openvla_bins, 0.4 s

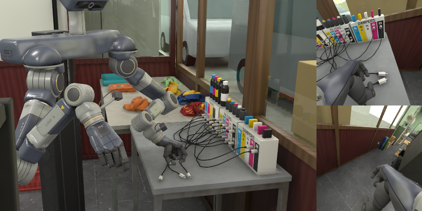R -111 175 1054, 22 89 40, 52 24 -82, 36, tips 15 12 111, 15 82 113, 7 44 74, -10 40 66, -21 39 60. L 80 248 1510, 21 98 -5, -82 15 -55, 7, tips 18 -31 106, 18 -63 108, 6 -43 74, -10 -41 66, -22 -39 60. Base. Camera 692, 0 -96 -28

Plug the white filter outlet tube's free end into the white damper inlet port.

128 128 128 128 128 128 96 128 128 128 128 128 128 128 128 128 128 128 128 128 128 128 128 133 129 131 134 129 19 128 128 128 128 128 128 128 128 128 128 128 128 128 128 128 128 128 128
